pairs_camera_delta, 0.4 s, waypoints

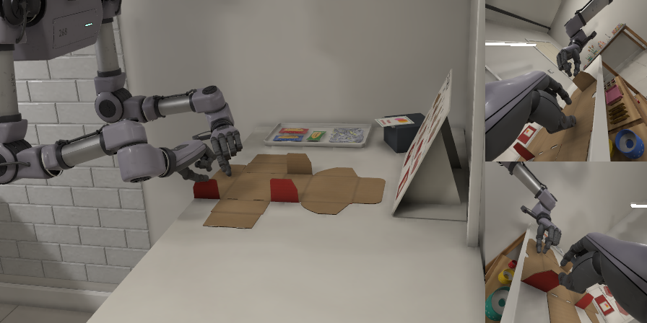R -85 29 1477, 57 56 60, 33 -83 46, 3, tips 16 37 122, 22 66 126, 5 44 74, -11 40 66, -27 38 59. L -40 19 1621, 27 89 -36, 12 34 93, 11, tips 15 -29 124, 22 -66 125, 5 -44 74, -11 -40 66, -27 -38 59. Base. Camera 588, -8 -94 -34

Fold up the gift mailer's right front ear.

R: position x=+11 y=+7 z=+43 rotation rx=+3.0 ry=+0.2 rz=-1.3 grip=+4 thumb thumb_x=+3 thumb_y=-5 thumb_z=+1 index index_x=+0 index_y=-1 index_z=+0 middle middle_x=+0 middle_y=+0 middle_z=+0 ring ring_x=+0 ring_y=+0 ring_z=+0 little little_x=+0 little_y=+0 little_z=+0 | L: position x=-1 y=+6 z=+3 rotation rx=+0.1 ry=-0.1 rz=+0.3 grip=+20 thumb thumb_x=+1 thumb_y=+20 thumb_z=+1 index index_x=+0 index_y=+0 index_z=+0 middle middle_x=+0 middle_y=+0 middle_z=+0 ring ring_x=+0 ring_y=+0 ring_z=+0 little little_x=+0 little_y=+0 little_z=-1 | base forward=+0 left=+0 turn_left=+0.0
